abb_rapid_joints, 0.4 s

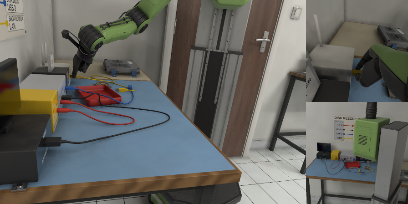R joints 8 38 67 -107 160, 312 -583 41, 6 -44 -90, -98 -22 4, 0, tips 9 46 120, 15 66 125, 7 45 63, -10 43 56. Torso joints 772. Base. Camera 1141 -109 268, -93 -15 -33, -19 98 10
MoveAbsJ [8.1,38.2,67.5,-106.6,159.6], vmax, fine, tool0;
g_MoveTo 0.0;
Set_thumb [8.6,45.8,119.6];
Set_index [14.8,66.1,125.4];
Set_middle [6.7,44.8,62.8];
Set_ring [-9.9,43.5,55.8];
Set_torso [771.6];
Set_base [0.0,0.0,0.0];

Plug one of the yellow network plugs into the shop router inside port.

MoveAbsJ [6.3,38.6,69.7,-107.2,160.1], vmax, fine, tool0;
g_MoveTo 0.5;
Set_thumb [10.3,50.1,118.3];
Set_index [15.8,59.0,123.4];
Set_middle [6.8,44.8,63.5];
